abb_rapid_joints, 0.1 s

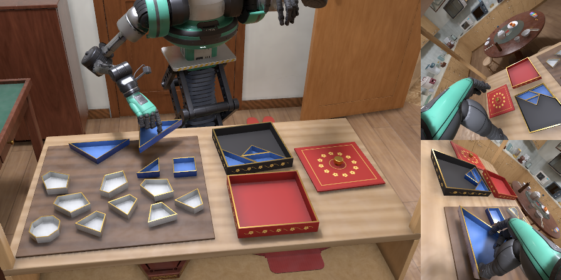R joints -20 44 26 129 63 -73 -15, 377 -329 91, 2 1 -100, 89 46 2, 38, tips 17 8 125, 21 88 127, 5 33 97, -10 40 66, -22 39 60. L joints 110 31 -57 100 74 -113 60, 460 86 474, 0 0 -100, -100 0 0, 96, tips 15 12 123, 21 -106 124, 4 -106 125, -13 -107 122, -28 -104 102. Torso joints 282. Base. Camera 1646 -592 965, -76 29 -59, 36 93 0
T_ROB_R: MoveAbsJ [-19.9,43.9,26.4,129.4,63.0,-72.8,-15.4], vmax, fine, tool0;
T_ROB_R: g_MoveTo 37.9;
T_ROB_R: Set_thumb [16.5,7.7,124.6];
T_ROB_R: Set_index [20.9,87.9,127.3];
T_ROB_R: Set_middle [5.2,33.5,96.9];
T_ROB_R: Set_ring [-9.8,40.1,65.7];
T_ROB_R: Set_little [-21.6,39.3,59.5];
T_ROB_L: MoveAbsJ [110.2,31.1,-57.4,99.6,73.8,-112.9,59.7], vmax, fine, tool0;
T_ROB_L: g_MoveTo 96.0;
T_ROB_L: Set_thumb [15.1,12.0,123.1];
T_ROB_L: Set_index [21.1,-105.7,124.2];
T_ROB_L: Set_middle [4.0,-106.2,125.3];
T_ROB_L: Set_ring [-12.5,-106.9,121.5];
T_ROB_L: Set_little [-28.1,-104.4,102.2];
Set_torso [281.7];
Set_base [0.0,0.0,0.0];

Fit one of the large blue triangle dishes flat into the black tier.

T_ROB_R: MoveAbsJ [-19.6,44.1,26.5,129.5,63.2,-73.1,-15.1], vmax, fine, tool0;
T_ROB_R: g_MoveTo 67.4;
T_ROB_R: Set_thumb [15.3,-12.3,121.2];
T_ROB_R: Set_index [22.2,107.6,122.9];
T_ROB_R: Set_middle [5.2,33.4,96.7];
T_ROB_R: Set_ring [-9.8,40.2,65.0];
T_ROB_R: Set_little [-21.3,38.9,58.8];
T_ROB_L: MoveAbsJ [110.2,31.2,-57.4,99.6,73.8,-112.9,59.7], vmax, fine, tool0;
Set_base [0.2,0.1,0.0];
